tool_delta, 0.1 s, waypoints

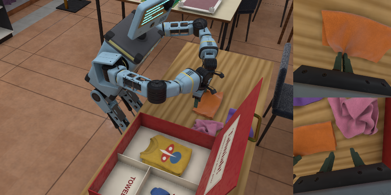R 302 1135 1204, -2 100 -1, -45 -1 -90, 50. L 386 1192 1388, 0 100 0, -44 0 -90, 5. Base. Camera 2056, 0 67 74, 100 0 0

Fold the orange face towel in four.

R500500500500500501500 L531500466500500499501 B500500500
